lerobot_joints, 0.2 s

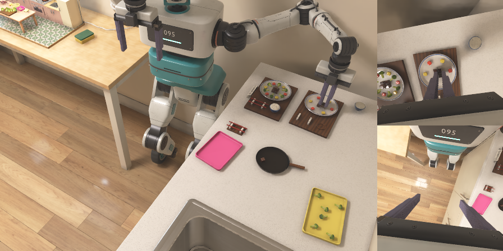R joints 151 3 -114 69 -28 99 -122, 373 4 278, 0 0 -100, 0 100 0, 128. L joints 75 135 -70 103 102 -97 -39, 101 639 42, 0 0 -100, 16 99 0, 12. Torso joints 288. Base. Camera 1239 559 991, -63 -27 -73, -40 92 0
{"right_j1.pos": 151.1, "right_j2.pos": 2.9, "right_j3.pos": -114.4, "right_j4.pos": 69.3, "right_j5.pos": -27.7, "right_j6.pos": 99.2, "right_j7.pos": -122.3, "right_grip.pos": 100, "left_j1.pos": 75.3, "left_j2.pos": 134.9, "left_j3.pos": -70.1, "left_j4.pos": 102.6, "left_j5.pos": 102.1, "left_j6.pos": -96.6, "left_j7.pos": -39.2, "left_grip.pos": 9, "t1.pos": 288.4, "forward.pos": 0.0, "left.pos": 0.0, "turn_left.pos": 0.0}

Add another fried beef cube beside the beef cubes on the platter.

{"right_j1.pos": 151.1, "right_j2.pos": 2.9, "right_j3.pos": -114.4, "right_j4.pos": 69.3, "right_j5.pos": -27.7, "right_j6.pos": 99.2, "right_j7.pos": -122.3, "right_grip.pos": 100, "left_j1.pos": 75.5, "left_j2.pos": 135.0, "left_j3.pos": -70.7, "left_j4.pos": 102.8, "left_j5.pos": 101.9, "left_j6.pos": -96.2, "left_j7.pos": -39.2, "left_grip.pos": 21, "t1.pos": 288.4, "forward.pos": 0.2, "left.pos": -0.1, "turn_left.pos": 0.0}
